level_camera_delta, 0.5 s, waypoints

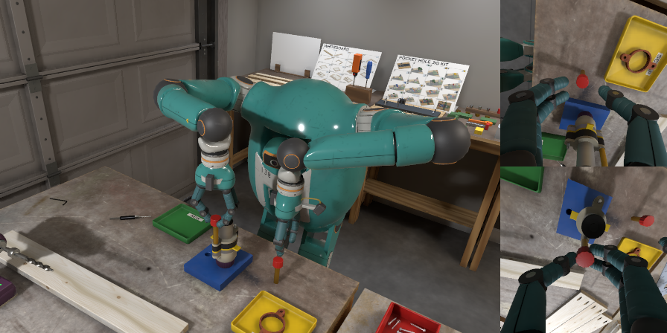R -60 535 774, 0 100 0, 97 0 -22, 15, tips 0 -16 144, 12 16 146, -12 15 146. L 107 591 762, 0 100 0, -37 0 -93, 41, tips 0 30 145, 12 -29 147, -12 -29 147. Base. Camera 721, 2 45 89, 100 -4 0

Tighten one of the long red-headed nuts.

R502500502500636500485t500516492i500488496m500486495 L500500500500500500501t500500500i500500500m500500500 B500500500
